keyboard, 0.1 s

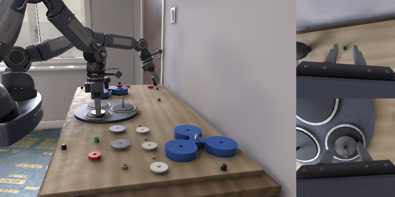R -200 309 933, 0 100 0, 24 0 -97, 57. L 54 281 1421, 44 90 -2, -4 0 -100, 37. Base. Camera 358, 0 27 96, 100 0 0

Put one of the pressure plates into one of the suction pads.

R> z13
